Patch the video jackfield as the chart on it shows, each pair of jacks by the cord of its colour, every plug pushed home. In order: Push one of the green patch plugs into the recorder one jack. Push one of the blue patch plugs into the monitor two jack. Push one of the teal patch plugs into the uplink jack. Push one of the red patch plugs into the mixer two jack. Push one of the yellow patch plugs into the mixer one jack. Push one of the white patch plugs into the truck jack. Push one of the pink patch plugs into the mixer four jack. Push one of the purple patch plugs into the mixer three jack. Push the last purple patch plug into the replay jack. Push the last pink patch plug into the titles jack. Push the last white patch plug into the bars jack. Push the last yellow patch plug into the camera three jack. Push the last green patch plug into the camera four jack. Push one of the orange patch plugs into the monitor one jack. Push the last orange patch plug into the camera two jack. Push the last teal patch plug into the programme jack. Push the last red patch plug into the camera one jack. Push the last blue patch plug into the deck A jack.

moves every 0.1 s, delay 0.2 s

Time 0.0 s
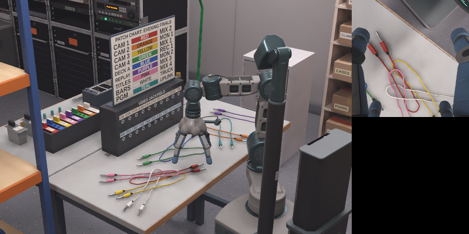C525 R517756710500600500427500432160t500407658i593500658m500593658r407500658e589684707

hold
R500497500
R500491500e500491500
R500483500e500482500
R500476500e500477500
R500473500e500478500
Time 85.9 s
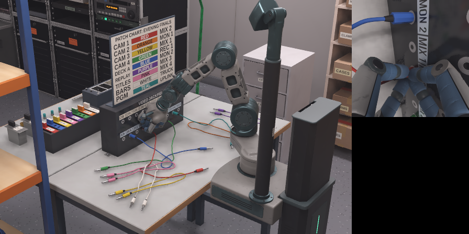C525 R468768790455580539504458591006t500484654i509500652m500509652r486500655e548668749

R497500502t500515492i481500487m500481487r525500484
R499499499t500507497i493500496m500493496r512500493
R500494499t500497502i508500503m500508503r497500501
R501487498t500493503i514500505m500513505r492500503
R507480493t500493503r491500503
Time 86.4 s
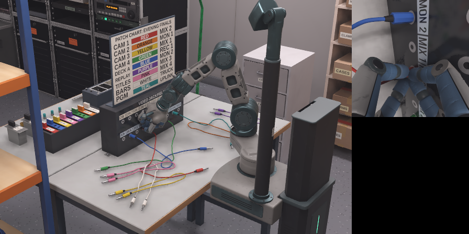C525 R468767790455580540505458590008t500483655i510500653m500510653r485500655e549668749

R515478486t500497502i508500504m500506503r494500502
R519481475499496499500r499500501
R518487464499491498500t500502500i500500501r501500500
R509493457498486496500i499500500
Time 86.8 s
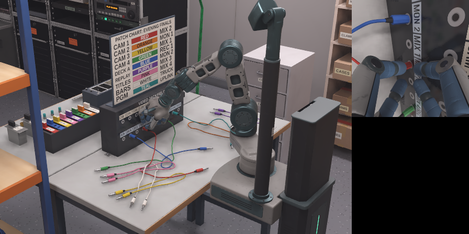C525 R473758784453580539503458591023t500478658i522500658m500521657r478500658e560665746

R498497453497481495500
R492500452497479494500
R490500452497478494500
R489500451498478494500
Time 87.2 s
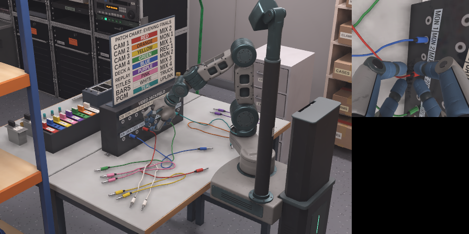C525 R474756767451583526482460590022t500479658i521500658m500520657r479500658e567664745

R489501452498478494500
R489501452498478494500
R490500453499478494500
R489500453499478494500
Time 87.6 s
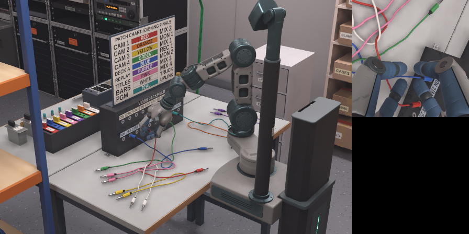C525 R470757746452588509451465580022t500479658i521500658m500520657r479500658e563664743

R489500453500478494500
R488500453501478494500
R489500452501478494500
R489500452501478494500
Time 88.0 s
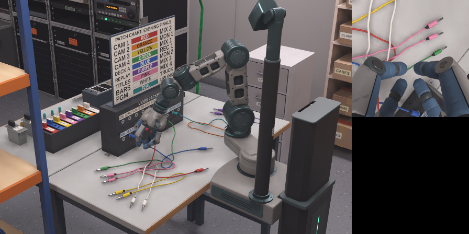C525 R466757726460592494425471560022t500479658i521500658m500520657r479500658e554665740

R489500453501479494500
R489501456502480495500
R490501460502482496500
R493500467502485497500
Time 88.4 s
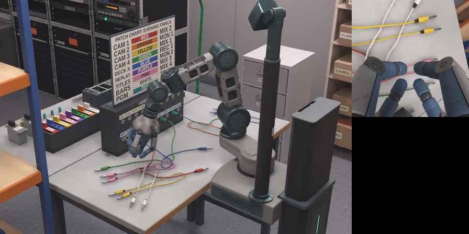C525 R461757703473595485407478529022t500479658i521500658m500520657r479500658e541666734

R495500474502488498500
R496500481501492498500e488506493
R497500488500495499500
R499500495500497499500
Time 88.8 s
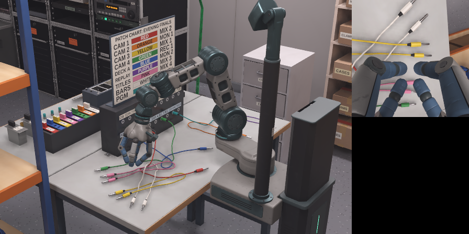C525 R459757692479596484402481511022t500479658i521500658m500520657r479500658e534668729

R499500498500499500500
hold
hold
hold
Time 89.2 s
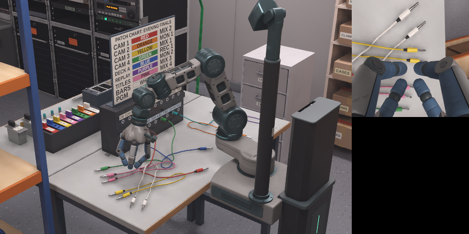C525 R458757690481597483402482508022t500479658i521500658m500520657r479500658e532669728

hold
R500503499499501502500
R499506498497501503500
R498511496495502505500
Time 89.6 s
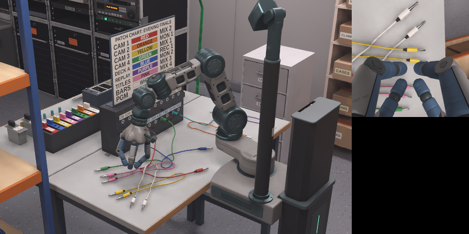C525 R458757690480597483402482508022t500479658i521500658m500520657r479500658e533669728

R496515495494503507500
R496520493493503510500
R495523491491504511500
R495526491491505512500
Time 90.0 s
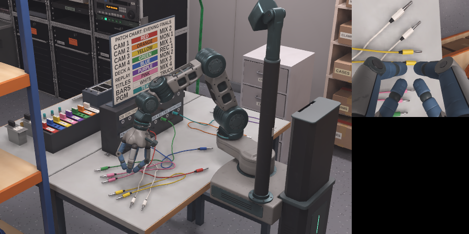C525 R456764687470592476405472514022t500479658i521500658m500520657r479500658e534669729

R495527492491504512500
R497526494493503509500
R498524496495502506500
R499520498498501504500
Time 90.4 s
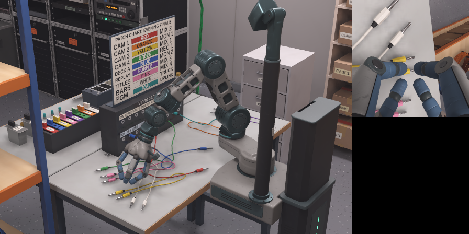C525 R454773684456584468411462523022t500479658i521500658m500520657r479500658e531672728

R500516499
R501512500
R500510500
R500508500
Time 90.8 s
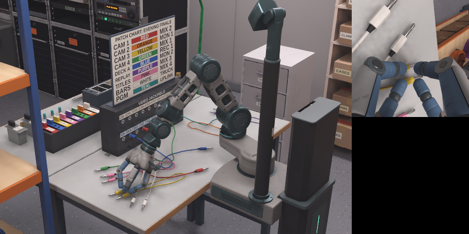C525 R454781683452581467413458525022t500479658i521500658m500520657r479500658e527675726

R500505500
hold
hold
Ri494500500m500495500
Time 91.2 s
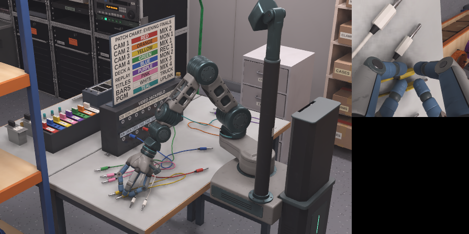C525 R454784683452581467413458525022t500479658i521500658m500520657r479500658e526676725

hold
hold
Rt500508496i489500493m500490494r513500494
Rt500517491i478500485m500479486r525500486
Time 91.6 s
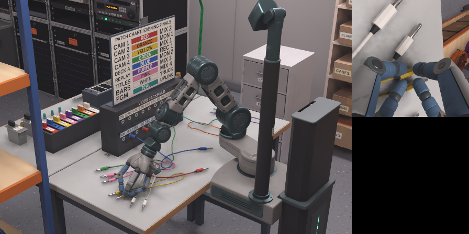C525 R454784683452581467413458525018t500479658i516500658m500517657r479500657e526676725

Rt500521488i473500480m500473481r531500480
Rt500517491i481500487m500481487r526500484
R500500500t500511495i489500494m500489494r517500491
Ri489500493m500489493r516500491
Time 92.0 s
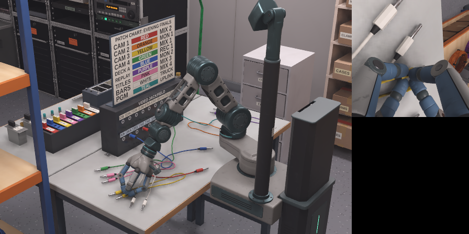C525 R454784683452581467413458525005t500485655i509500653m500509653r486500655e526676725

Rt500510495i488500493m500488493
Rt500511494i487500492m500487492r518500490
Ri486500491m500486491r518500489
Rt500512494i485500491r519500489
R500500500t500513493i484500490m500485490r520500488
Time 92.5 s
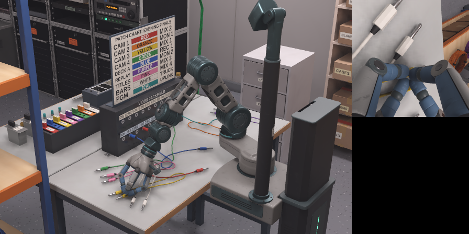C525 R454784683452581467413458525006t500485655i509500653m500510653r486500655e526676725

R500497500m500484490
R500493500i483500489r521500487
R500485500499501500500t500514492m500483489r522500486
R500477501500502500500i482500488m500482488
R502470505500505500500t500515492r523500485
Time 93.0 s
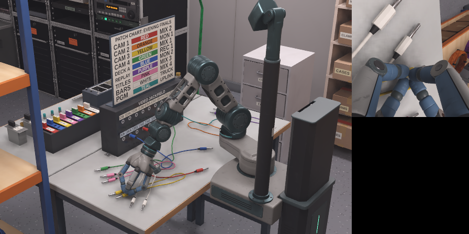C525 R454782683452581467413458525006t500485655i509500653m500510653r485500655e528674726

R505467512500508500500t500516491i480500487m500480487r525500484
R508469524500512499500t500517490i478500485m500478485r527500482
R511473534500516499500t500518489i477500483m500477483r528500480
R513478539500517499500
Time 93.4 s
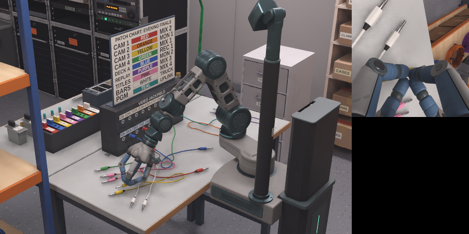C525 R455770687449581471415458533006t500485655i508500653m500509653r485500655e539669730

R514482540501518499500
R514487542501519499500
R514492543501519499500
R514495544500519499500
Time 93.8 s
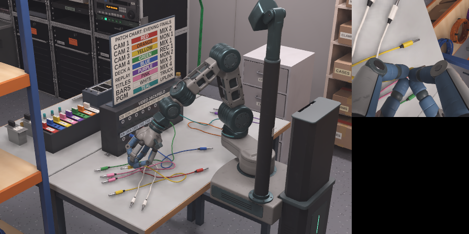C525 R461760706444582487428459556005t500485655i508500653m500509653r485500655e552665737

R514497543500519499500
R514499543501519499500
R514500543501519499500
R514500543500519499500
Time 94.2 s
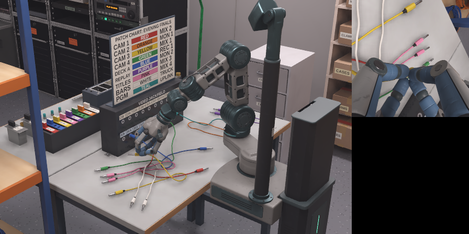C525 R467759725443582503445460574005t500485655i508500653m500509653r485500655e560664741

R513500543500519499500
R514501544500519499500
R514502543500519499500
R513502544500519500500
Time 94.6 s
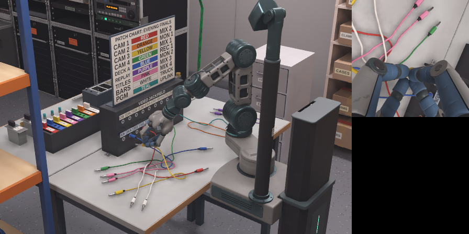C525 R472759741447583516465461585005t500485655i508500653m500509653r485500655e565664743

R512504543500518499500
R507507542500517499500
R499510539500514500500
R490514531501508500500
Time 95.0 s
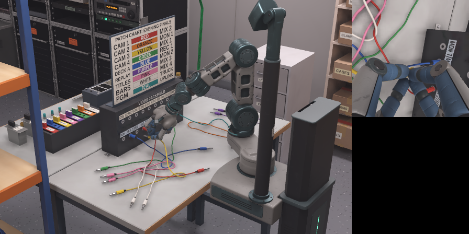C525 R478760760454584529488462592005t500485655i508500653m500509653r485500655e565664744

R485515522501503500500
R485512514
R489508508
R495503503500500500500
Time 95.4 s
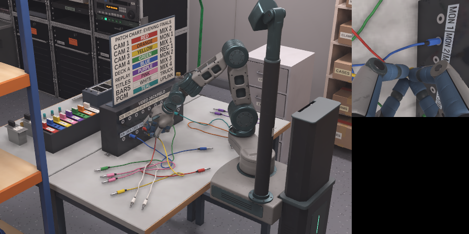C525 R473766772457584534498461592005t500485655i508500653m500509653r485500655e555666744

hold
R500500500
hold
hold
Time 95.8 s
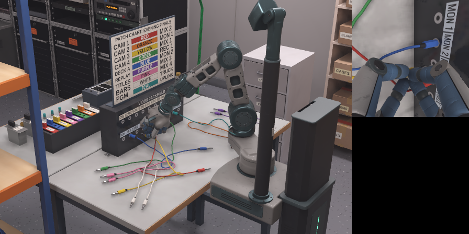C525 R471767774457584534498461592005t500485655i508500653m500509653r485500655e553666745

R497500502501500501500
R493500504502501502500e496504502
R491500505
R494500505
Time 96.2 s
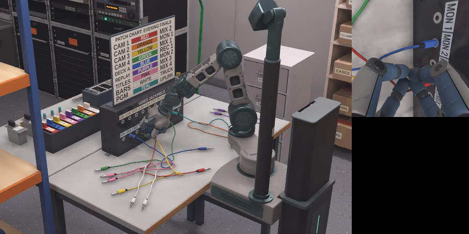C525 R469768775456583536499460592005t500485655i508500653m500509653r485500655e552667745

R494500504
R495500504
R496499504
R496499503
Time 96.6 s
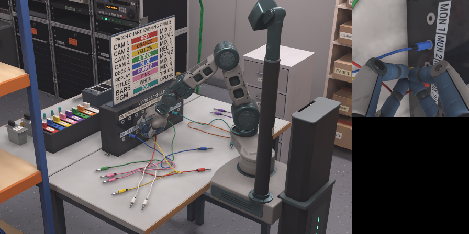C525 R467768777456582536500460592005t500485655i508500653m500509653r485500655e550668746

R496500502
hold
R499500501
hold
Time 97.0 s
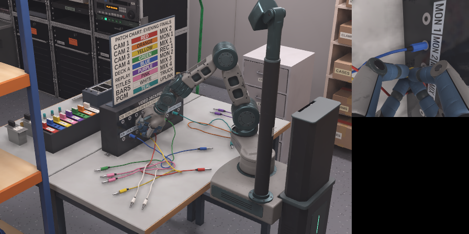C525 R466767777456582536500460592005t500485655i508500653m500509653r485500655e549668746

hold
hold
R499500501
R498500502
R496500503
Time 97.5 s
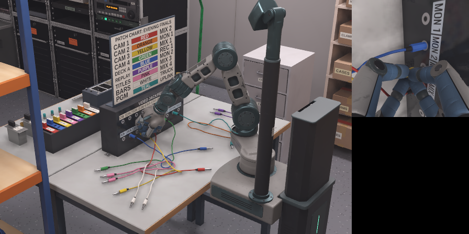C525 R466767778456582536500460592005t500485655i508500653m500509653r485500655e549668746

R496500504500500501500
R495500504501500502500
R495500505502500502500
R494500505502500503500
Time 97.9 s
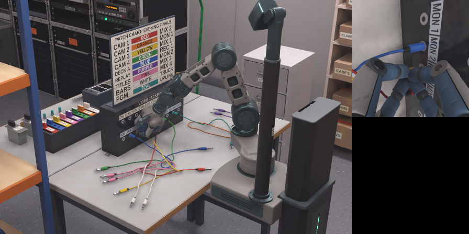C525 R465767778456582536499460592005t500485655i508500653m500509653r485500655e548669746

R495500504503500504500
R494499505503500504500
R492500506503500503500
R491500507
